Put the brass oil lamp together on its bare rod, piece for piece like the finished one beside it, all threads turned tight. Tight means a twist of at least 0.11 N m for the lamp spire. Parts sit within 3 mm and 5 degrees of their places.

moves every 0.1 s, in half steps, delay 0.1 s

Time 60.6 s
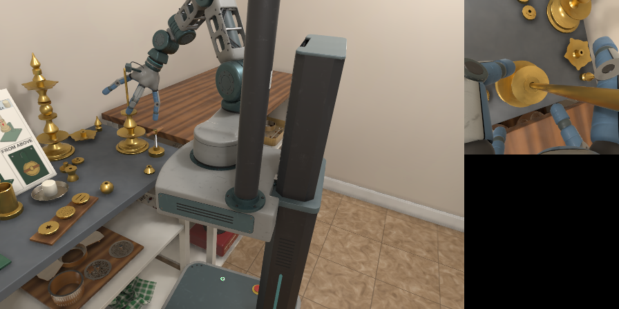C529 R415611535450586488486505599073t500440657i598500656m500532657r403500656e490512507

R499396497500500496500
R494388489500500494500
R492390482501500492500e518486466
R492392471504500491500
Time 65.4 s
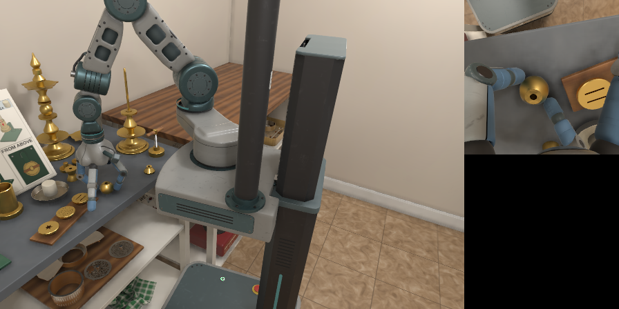C529 R409649456500600500401500486040t500457657i623500638m500516657r376500638e438518465

Rt500501500m500499500
Rt500506499i499500502m500492496r502500502
Rt500513496i496500504m500485491r504500504
Rt500516495i493500506m500480487r507500506
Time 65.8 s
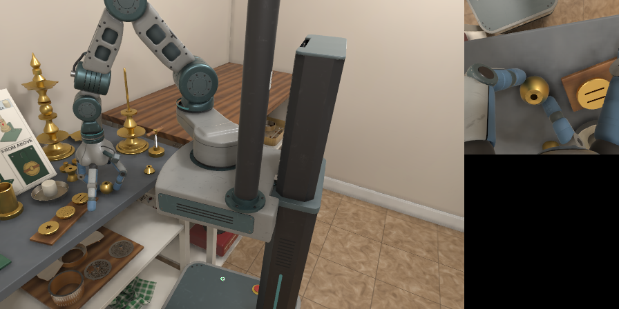C529 R409649456500600500401500486036t500459657i622500640m500514657r378500640e438518465

Ri493500506r507500505
Ri493500505m500480488r507500505
Ri493500505r507500505
Ri493500505r507500505
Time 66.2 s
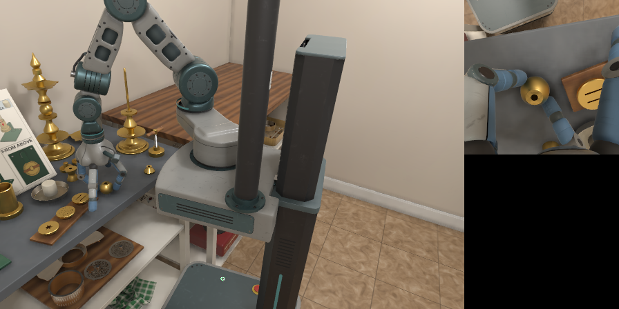C529 R409649456500600500401500486035t500459657i614500647m500513657r386500646e438518465

Ri493500505r507500505
Ri493500505r507500504
Ri494500504r507500504
Ri497500502r508500504
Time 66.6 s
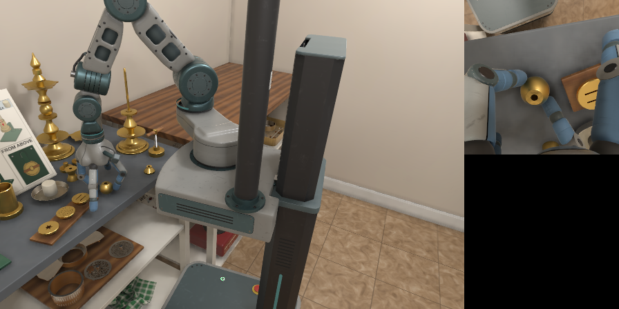C529 R409649456500600500401500486035t500459657i606500652m500513657r394500651e438518465

R502498501i500500499
Ri501500499r506500503
Ri499500500
Ri495500502
hold
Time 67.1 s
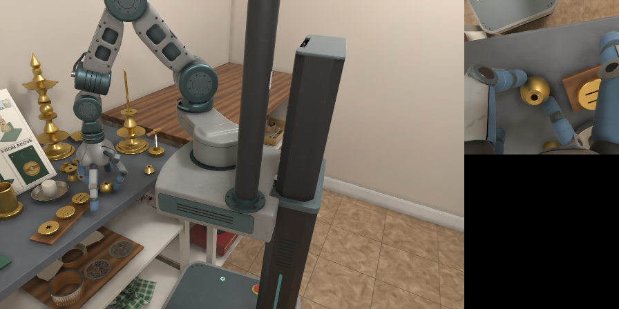C529 R410649456500600500401500486035t500459657i605500652m500513657r402500655e438518466

R499494502i495500503
R499484502
R500470511i497500502
R502454522
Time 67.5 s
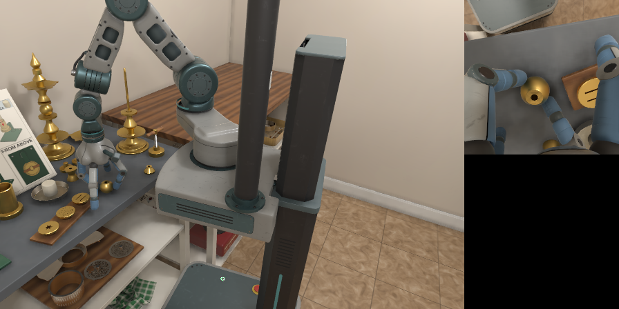C529 R409647456500600500401500486035t500459657i599500655m500513657r402500655e440516467

R501436539500508500500i500500499
R504424553500516500500
R509416564500528500500i499500500
R513414568502540501500
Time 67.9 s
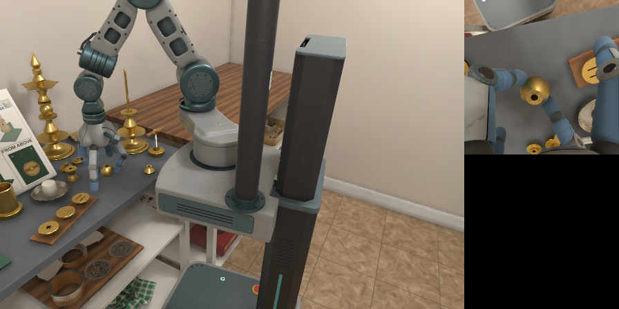C529 R410633465500600499400500494035t500459657i598500655m500513657r402500655e454509476

R515414569502548501500
R516414567500554500500
R519414566500558500500
R523414565500560500500
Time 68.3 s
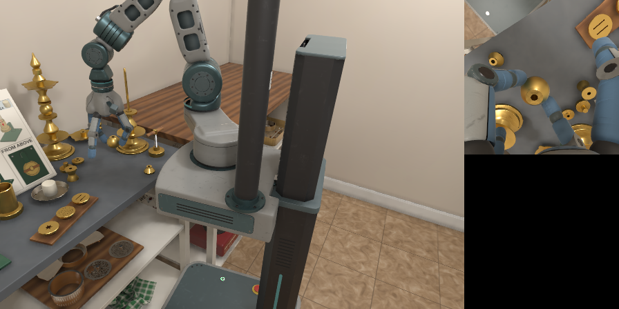C529 R413615480499600500405499531035t500459657i597500656m500513657r402500655e473504482

R526414564501560498500
R528414565501560498500
R527418567501560498500
R525420571500558500500e538498507
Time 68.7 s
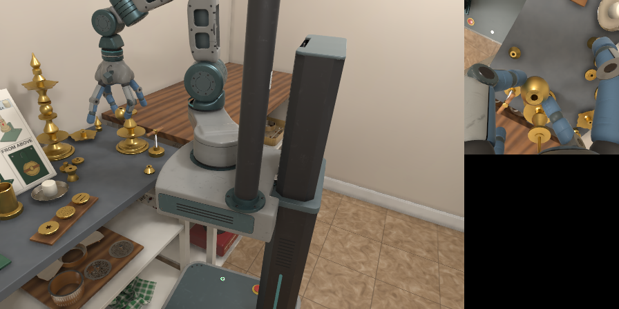C529 R419596494499600501427499569035t500459657i597500656m500513657r402500655e487503483

R520424577498558499500e524498510
R518428583499558497500
R510436588499554497500
R500442591501546498500
